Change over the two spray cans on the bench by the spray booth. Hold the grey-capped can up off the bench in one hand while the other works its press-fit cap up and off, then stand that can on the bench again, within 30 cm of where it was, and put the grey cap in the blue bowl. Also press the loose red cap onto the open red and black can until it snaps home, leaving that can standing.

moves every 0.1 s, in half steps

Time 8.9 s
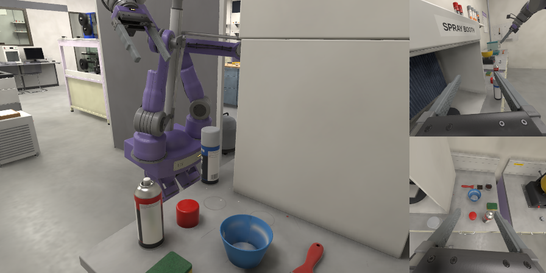C521 R468512414550573453434497425080e454502537 L552520521476507403403506525080e463505589

hold
R510502503502500501500 L493512493
R530504507 L483528483503500500500
R551508512504498505500 L471548469504500501500
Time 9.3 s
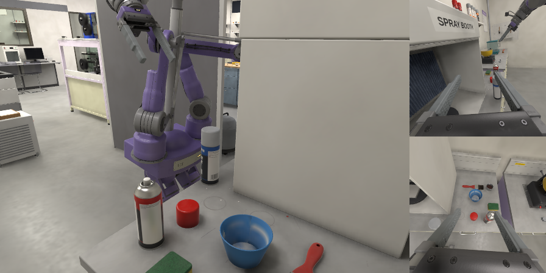C521 R473513415549574454434497425080e453502538 L549524518476508403403505525080e462506591

R568512519505498506500 L462566460504500501500
R577522523508498506500 L457576454506502499500
R577532530508498506500 L455580450507502500500
R570540536507498507500 L455580450507500500500
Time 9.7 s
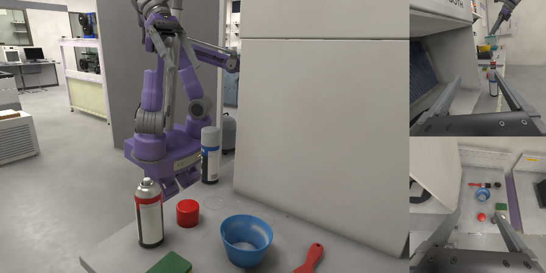C521 R489519421546579459436498424080e447502540 L539540507474512404404504526080e460507600

R563548543509498509500 L453580452506500499500
R552558547510498507500 L452580453507500500500
R544564549510498507500 L453580452507500500500
R533568551507498507500 L455580450507500500500
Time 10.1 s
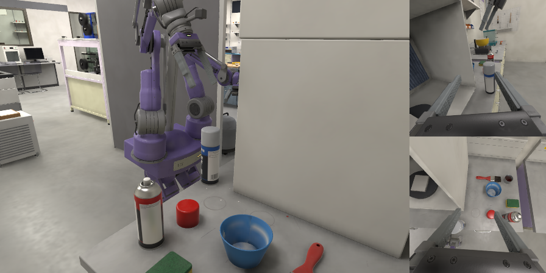C521 R500532431541584465437499423080e439503545 L529558497474516405404503527080e467506610

R524572552507496507500 L455580450507502500500
R520570551508496506500 L455580450507502500500
R515566548508498506500 L455580450507500500500
R512556538507500505500 L455580450508500499500
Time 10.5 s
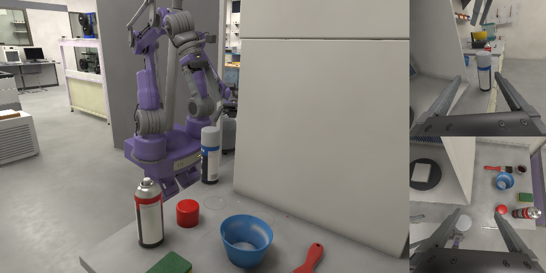C521 R504545441538587469438499422080e431504549 L520573487474519406404501527080e483502607

R509540529505500503500 L456580451508502499500
R506522516 L459580451507502500500
R503508507502498501500 L465578450507500500500
R500502500 L474566457506500499500
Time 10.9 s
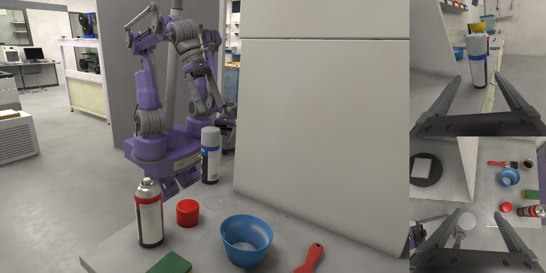C521 R505551445536589472438500421080e428505550 L510592475473524407404500528080e502501587

L484548467506502499500
L493530483
L497512493
hold
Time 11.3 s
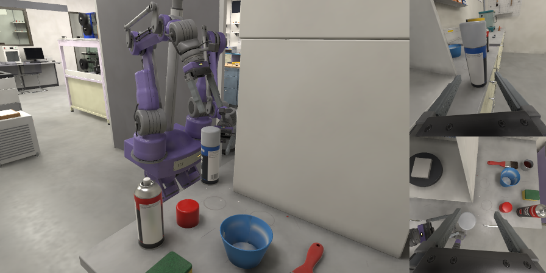C521 R505551445536589472438500421080e428505550 L509598471473526407404500528080e508503576

hold
L500500497
L496504482
L491510464
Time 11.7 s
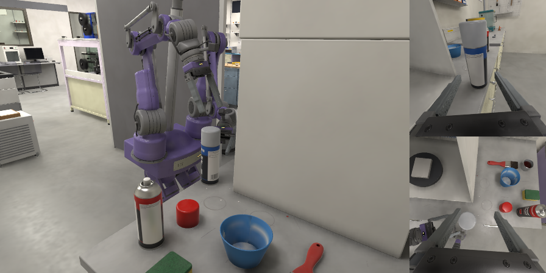C521 R505551445536589472438500421080e428505550 L508598469473526407404500528080e508504575

L485516442
L480518429
L480518432
L483516441
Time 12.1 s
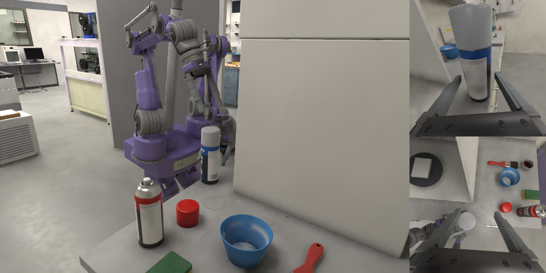C521 R505551445536589472438500421080e428505550 L504602455473526407404500528080e511508563

L487514453
L490510466
L494504481
hold
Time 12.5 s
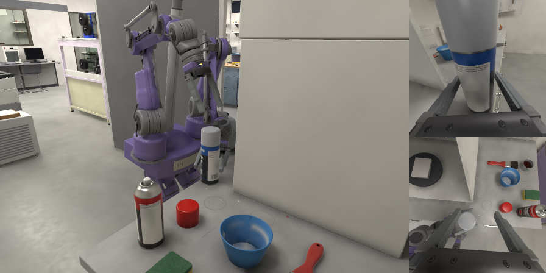C521 R505551445536589472438500421080e428505550 L502604448473526407404500528080e511510557

L500500500
hold
L500500500500500500460
L500500500500500500460
L500500500500500500460
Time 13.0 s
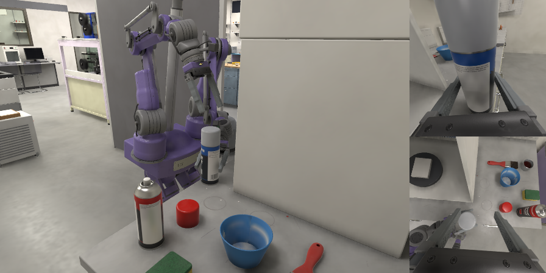C521 R505551445536589472438500421080e428505550 L502604448473526407404500528067e511510557

L500500500500500500460
L500500500500500500490
L500500500500500500490
L500498500500500500490
L501482498
L501464491
